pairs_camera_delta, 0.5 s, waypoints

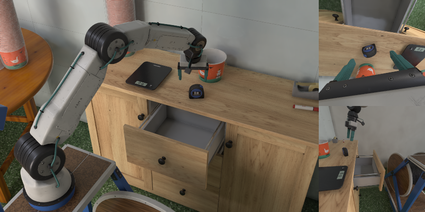R 149 -129 1754, 6 60 80, -100 -3 9, 101. Camera 1948, -3 -78 -62

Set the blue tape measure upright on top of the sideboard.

position x=-3 y=+0 z=-6 rotation rx=-0.1 ry=-0.1 rz=+0.1
